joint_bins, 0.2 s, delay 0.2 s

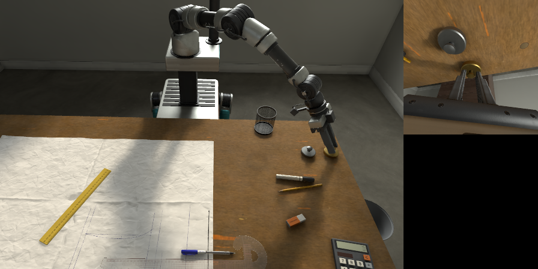R joints -38 70 20 55 -19 24 -4, 546 615 34, 29 49 -83, -86 51 0, 26. Torso joints 152. Camera 1289 135 804, -72 -3 -69, -4 100 -1

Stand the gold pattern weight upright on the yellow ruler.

128 124 128 130 128 130 128 1 128
